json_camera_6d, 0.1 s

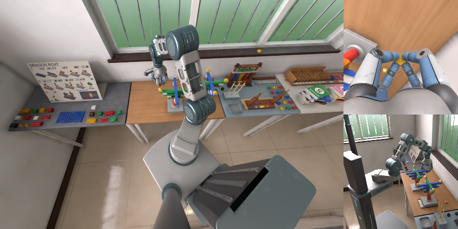R -89 -245 884, -1 47 88, 18 -87 46, 17, tips 0 -18 156, 18 0 157, 0 18 156, -19 0 156. Base. Head -36 61. Camera 1530, 0 -48 -88
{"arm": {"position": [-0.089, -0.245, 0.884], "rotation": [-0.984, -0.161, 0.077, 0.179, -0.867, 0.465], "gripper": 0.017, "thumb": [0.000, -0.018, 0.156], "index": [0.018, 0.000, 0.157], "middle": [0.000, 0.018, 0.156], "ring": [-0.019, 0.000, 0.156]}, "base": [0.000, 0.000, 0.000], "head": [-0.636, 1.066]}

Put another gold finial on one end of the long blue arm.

{"arm": {"position": [-0.072, -0.265, 0.842], "rotation": [-1.000, -0.020, 0.010, 0.023, -0.877, 0.479], "gripper": 0.003, "thumb": [0.000, -0.012, 0.154], "index": [0.007, 0.000, 0.152], "middle": [0.000, 0.008, 0.152], "ring": [-0.008, 0.000, 0.152]}, "base": [0.000, 0.000, 0.000], "head": [-0.636, 1.066]}
